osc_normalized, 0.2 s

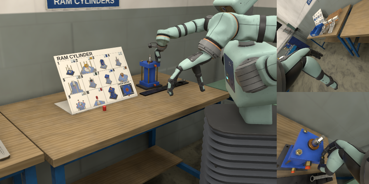R 433 -522 155, 0 0 -100, 19 -98 0, 3, tips 11 28 90, 16 50 92, 5 38 53. L 329 436 308, 0 0 -100, -94 -35 0, 81, tips 13 10 103, 18 -89 104, 3 -90 105. Base. Camera 400 1237 576, 8 -94 -33, -100 -9 1

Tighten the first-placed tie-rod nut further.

[0.001, 0.000, 0.004, -0.001, -0.001, 0.005, 0.90, -0.011, -0.039, 0.010, -0.004, 0.043, 0.017, 0.000, 0.000, 0.000, -0.003, 0.000, 0.001, 0.000, 0.000, 0.000, -1.00, 0.000, 0.000, 0.000, 0.000, 0.000, 0.000, 0.000, 0.000, 0.000, 0.000, 0.000, 0.000]
